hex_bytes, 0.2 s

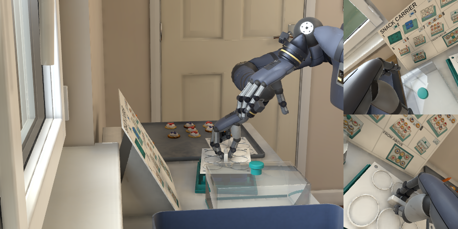R 160 551 1616, 0 100 0, -100 0 8, 7, tips 14 36 124, 24 58 126, 6 58 125, -10 43 56, -22 42 51. L 226 359 1380, 0 100 0, 97 0 22, 96, tips 15 12 123, 21 -106 124, 4 -106 125, -13 -107 122, -28 -104 102. Base. Camera 1411, 0 26 97, 100 0 0

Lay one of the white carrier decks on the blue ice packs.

80B7F580A800800800FFF8007E58048038107F8803819800800800800800800800800800800800800800000800800800800800800800800800800800800800800800800800800
